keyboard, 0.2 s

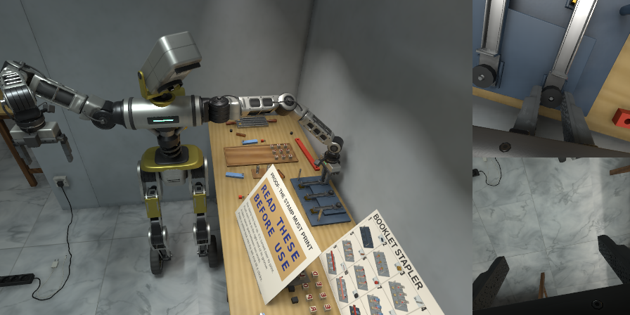R -564 589 702, 0 100 0, 99 0 15, 110. L 470 954 1041, 0 100 0, -26 0 97, 25. Base. Camera 1009, 2 63 78, 100 -4 0

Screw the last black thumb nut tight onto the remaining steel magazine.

L> a1 w1 e22 x6
